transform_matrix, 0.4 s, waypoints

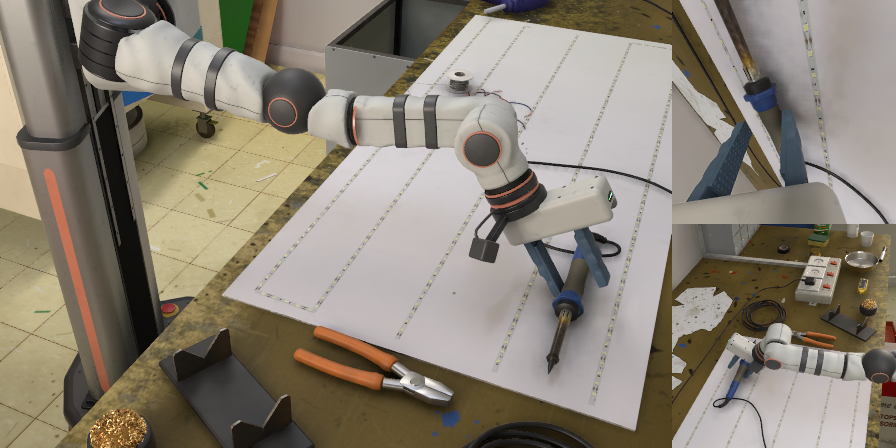R 678 -377 863, 52 -21 -83, -79 26 -56, 46. Camera 484 -1117 1463, -9 81 -58, 99 11 0
matrix: -0.329 -0.788 0.520 0.678 -0.944 0.258 -0.206 -0.377 0.029 -0.559 -0.829 0.863; gripper: 0.046

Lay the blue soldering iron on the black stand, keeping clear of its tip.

matrix: -0.329 -0.790 0.518 0.678 -0.944 0.258 -0.205 -0.377 0.028 -0.557 -0.830 0.862; gripper: 0.034
